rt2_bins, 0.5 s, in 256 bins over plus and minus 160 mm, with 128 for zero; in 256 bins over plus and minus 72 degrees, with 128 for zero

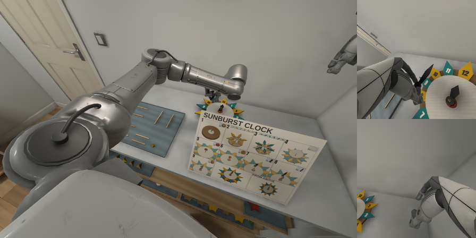R 760 -132 1263, 1 14 -99, 99 -10 0, 17, tips 16 28 122, 18 74 124, 7 47 80, -11 44 72. L 724 231 983, -1 -1 -100, -29 -96 1, 5, tips 17 -37 122, 19 -67 123, 7 -48 68, -12 -47 60. Base. Head 35 48. Camera 122 45 1484, 54 38 -75, 57 -82 0

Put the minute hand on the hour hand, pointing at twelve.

0 128 127 128 128 128 128 214 128 128 128 128 128 128 128 128 128 128 128 128 151 84 109 128 128 128 255 128 127 128 128 128 128 128 128 128 128 128 128 128 128 128 128 128
